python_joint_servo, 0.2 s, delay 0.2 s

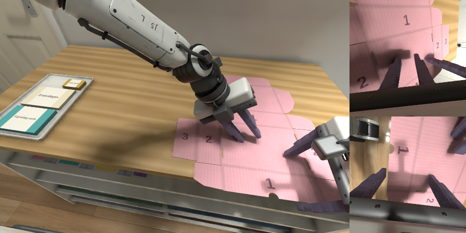R joints 129 65 -124 141 -88 76 -20, 335 -242 15, 17 0 -98, 98 3 17, 110. L joints 124 3 -134 98 -4 19 25, 430 -139 28, 2 -65 -76, 0 -76 65, 34. Torso joints 214. Base. Head 10 48. Camera 146 14 382, 66 12 -74, 17 -98 0
right.servo_j([2.246, 1.131, -2.167, 2.456, -1.541, 1.323, -0.340])
right.gripper.move(0.110)
left.servo_j([2.165, 0.058, -2.342, 1.703, -0.064, 0.329, 0.439])
left.gripper.move(0.034)
torso.move(0.214)
base.move(0.000, 0.000, 0.000)
head.move(0.174, 0.836)

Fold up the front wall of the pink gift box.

right.servo_j([2.215, 1.121, -2.107, 2.409, -1.512, 1.351, -0.371])
left.servo_j([2.149, 0.047, -2.352, 1.697, -0.068, 0.335, 0.438])
left.gripper.move(0.036)
head.move(0.172, 0.833)
